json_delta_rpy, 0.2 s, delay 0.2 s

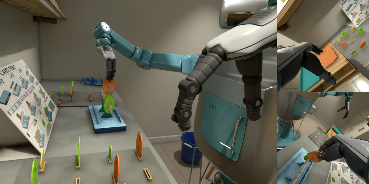R 511 -317 237, -1 3 -100, -11 99 3, 0, tips 15 40 125, 24 55 125, 6 53 126. L 450 288 317, 0 0 -100, -100 0 0, 96, tips 15 12 123, 21 -106 124, 4 -106 125. Base. Camera 623 459 399, -30 -91 -28, -95 29 9

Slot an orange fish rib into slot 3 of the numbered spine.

{"right": {"position": {"x": 0.1, "y": 0.0, "z": -11.8}}}
